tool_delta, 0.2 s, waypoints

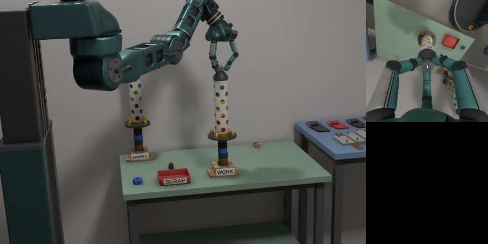R 117 327 1908, 0 100 0, -100 0 4, 23, tips 0 -20 151, 18 10 151, -17 10 151. Base. Camera 721, -1 26 96, 100 4 0

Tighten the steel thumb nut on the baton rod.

R500501499500500532501t500499500i501500500m499500500 B500500500
